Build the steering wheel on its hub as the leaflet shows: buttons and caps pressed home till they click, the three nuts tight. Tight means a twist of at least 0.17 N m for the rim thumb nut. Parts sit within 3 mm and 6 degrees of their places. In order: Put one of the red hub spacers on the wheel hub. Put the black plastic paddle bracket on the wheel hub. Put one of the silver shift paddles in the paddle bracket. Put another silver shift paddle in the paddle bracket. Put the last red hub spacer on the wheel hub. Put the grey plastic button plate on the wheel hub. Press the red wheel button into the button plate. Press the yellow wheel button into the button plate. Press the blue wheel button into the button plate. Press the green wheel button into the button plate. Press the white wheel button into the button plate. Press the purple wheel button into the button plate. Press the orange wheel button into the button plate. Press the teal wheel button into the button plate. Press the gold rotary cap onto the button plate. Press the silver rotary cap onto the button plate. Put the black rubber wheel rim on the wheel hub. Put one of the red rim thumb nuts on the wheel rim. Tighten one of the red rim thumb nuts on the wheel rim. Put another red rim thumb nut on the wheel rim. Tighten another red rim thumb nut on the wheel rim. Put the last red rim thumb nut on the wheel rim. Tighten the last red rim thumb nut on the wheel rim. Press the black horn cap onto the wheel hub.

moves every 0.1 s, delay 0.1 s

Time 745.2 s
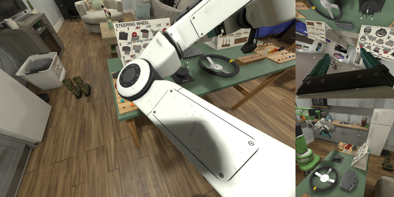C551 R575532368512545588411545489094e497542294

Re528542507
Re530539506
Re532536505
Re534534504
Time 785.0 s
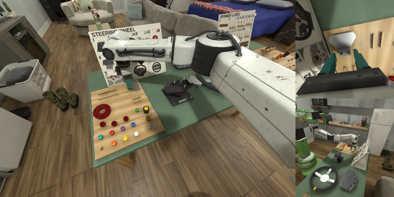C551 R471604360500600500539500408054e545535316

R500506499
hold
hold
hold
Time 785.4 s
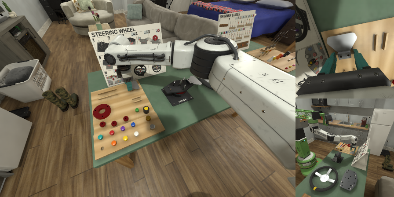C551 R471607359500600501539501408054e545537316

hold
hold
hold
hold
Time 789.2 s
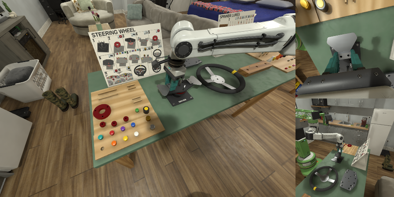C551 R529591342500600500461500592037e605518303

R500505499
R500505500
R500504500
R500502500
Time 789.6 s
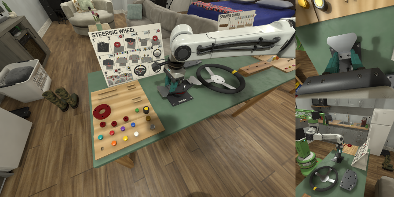C551 R529593342500600500461500592037e605520303

hold
hold
hold
R500500500500500500514
R500499500500500500511
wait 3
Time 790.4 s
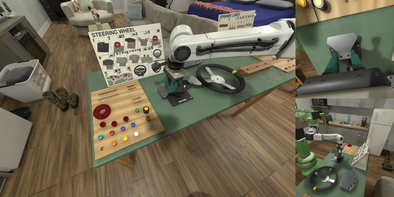C551 R529593342500600500461500592037e604520303

hold
R500498500
R500491500
R499482499500498500500
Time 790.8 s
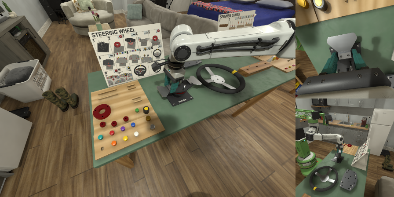C551 R529593342500600500461500592048e604520303

R498470499500491500500
R493465497500481500540e494480500
R475476493500468500540e484487507
R457494487500456500540e471501516
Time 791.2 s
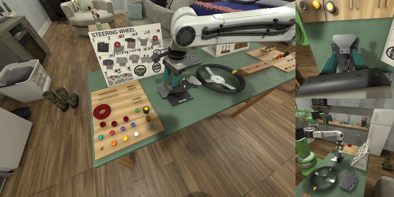C551 R527581341500600500444500583048e604514303

R448504485500451500540e462507520
R447505484500450500536e460508519
R447506484500450500500e456510518
R447509484500450500500e455512516
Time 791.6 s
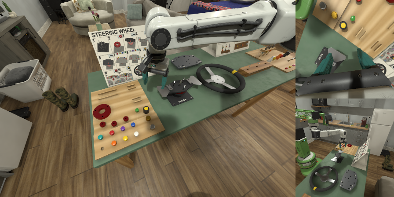C551 R505582335500600500404500527081e590515310

R448511484500450500500e455511513
R448511484500449500500e452512511
R447511484500449500500e452512508
R447511484500450501500e452510505
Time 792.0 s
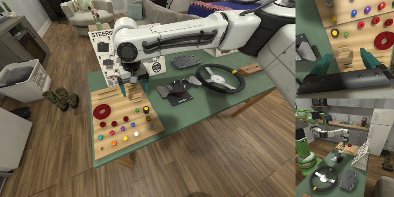C551 R483586328501600500411501455094e570520316

R448512484500450501500e452510502
R448511485500450500500
R448511484500450500500
R449512484500450501500e450512494
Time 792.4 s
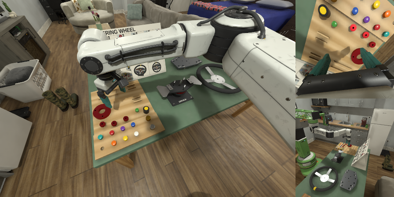C551 R461591322501600500464500407094e549524317

R455513486500453501500e456510492
R463514489501459501500e464507492
R478514493501471501500
R491510498501482501500
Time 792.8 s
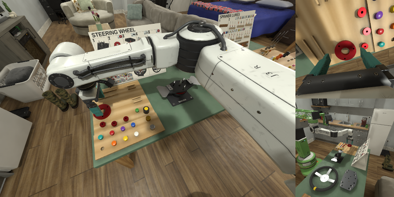C551 R444597316500600500526500403094e530529313

R498508500500490500500
R499505500500495500500
hold
hold
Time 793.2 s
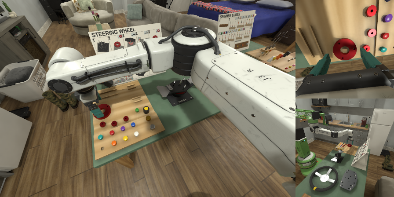C551 R442600316500600500539500408094e528531313

hold
R500505499
R500512499
R500517499
R501518500
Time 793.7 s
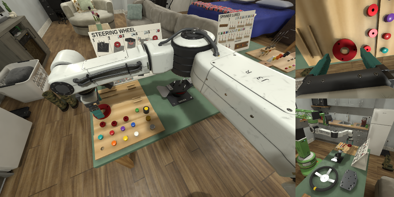C551 R442603316500600500539500408094e528533313

R501516500
R500512500
R500507500
hold
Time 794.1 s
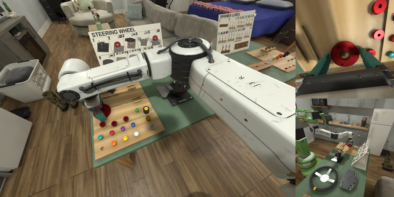C551 R442609316500600500539500408094e527537312

hold
R500499500500500500481
hold
hold
hold
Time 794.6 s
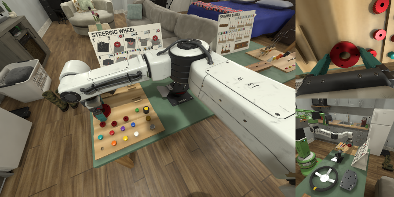C551 R442610316500600500539500408094e527537312

hold
hold
R500498500
R500491500
R502481500e503487502
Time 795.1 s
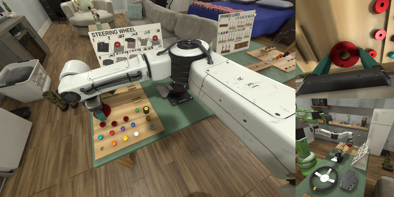C551 R442610316500600500539500408085e527537312

R510471503e511480504
R521465506e522478508
R534469511e535481510
R545478513
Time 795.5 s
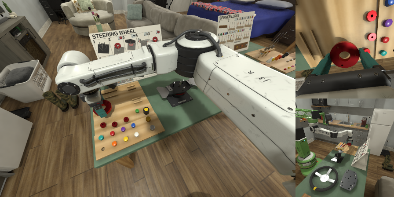C551 R446600318499600501539501408085e532531314

R549479516
R551483516e550486504
R551483516
R551483515
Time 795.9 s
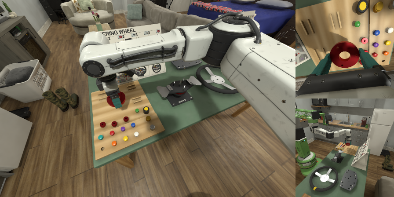C551 R466591324499600501539501408085e552525317

R550483515e546490496
R550483516e546487493
R551484516e544489491
R551487516e543493489
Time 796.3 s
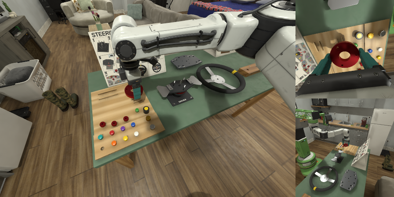C551 R485585329499600501539501408085e572520315

R551489516e542495487
R552491516e541496485
R553495516e540496483
R553498517e538499482
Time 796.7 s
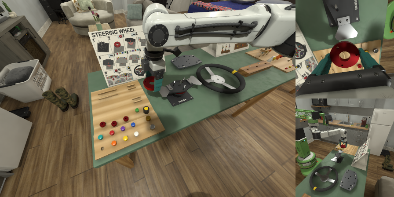C551 R506580336500600500539500408085e591518310

R552499517e536501481
R552499516e533503481
R549500515e528501482
R543502513e523501484
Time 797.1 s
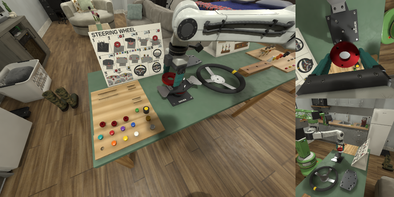C551 R528579343500600500539500408085e606518302

R528506509
R513509504
R504508501
R502504500
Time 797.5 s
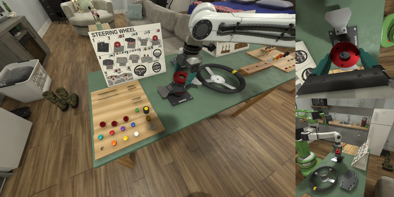C551 R543581348500600500539500408085e613520297

hold
hold
hold
R500500500
R500503500
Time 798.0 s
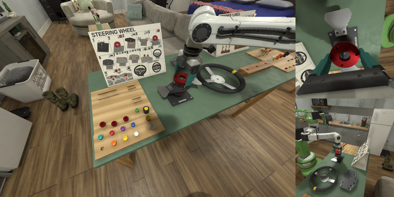C551 R544583348500600500539500408085e614520297

R500505500
R500505500
R500504500
R500505500
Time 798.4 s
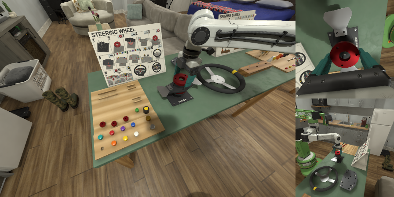C551 R544585348500600500539500408085e614522297

R500505500
R500503500
hold
hold
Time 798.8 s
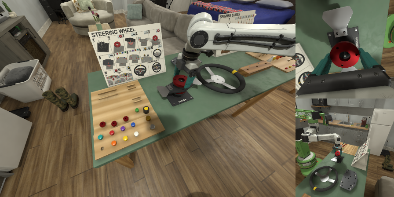C551 R544587348500600500539500408085e614523297

R500505499
R500510499
R500512500
R500511500
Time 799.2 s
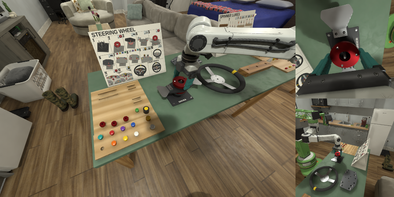C551 R544590348500600500539500408085e614525297

R500510500
R500508500
hold
R500500500
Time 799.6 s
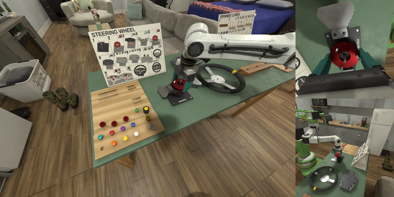C551 R544594348500600500539500408085e614527298

hold
hold
R500500500500500500514
hold
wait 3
